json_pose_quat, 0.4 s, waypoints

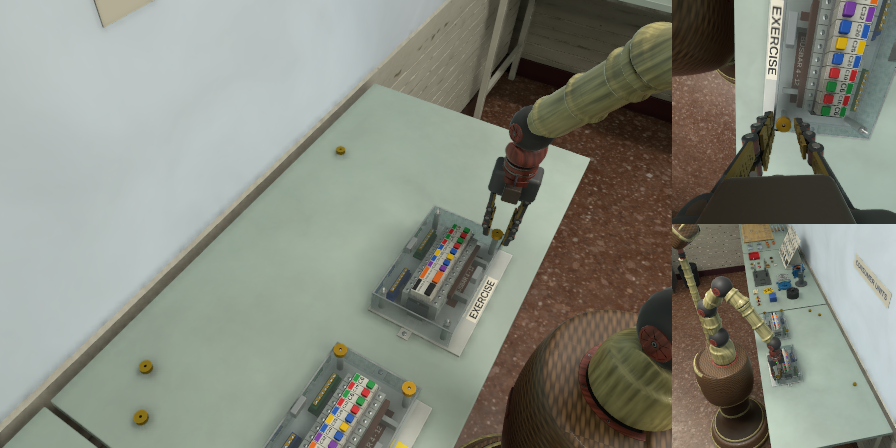R 307 -293 86, 1 -1 -100, 100 -5 1, 33. Base. Camera 371 571 975, 23 -63 -74, -94 -34 0
{"arm": {"position": [0.307, -0.293, 0.086], "rotation": [0.004, 0.726, 0.688, 0.000], "gripper": 0.033}, "base": [0.000, 0.000, 0.000]}

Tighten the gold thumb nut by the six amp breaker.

{"arm": {"position": [0.307, -0.292, 0.086], "rotation": [0.003, 0.822, 0.569, -0.001], "gripper": 0.014}}
